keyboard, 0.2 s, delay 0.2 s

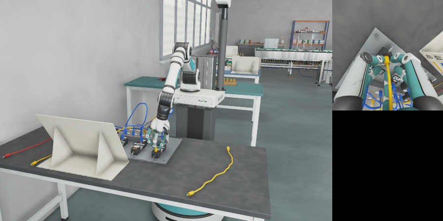R -46 591 1359, -19 98 6, -83 -20 52, 33, tips 0 -24 146, 23 -7 147, 14 20 147, -15 20 146, -23 -7 147. Base. Camera 1499, 0 29 96, 100 -1 0

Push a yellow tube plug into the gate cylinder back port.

> r6 s1 k4 e15 l4
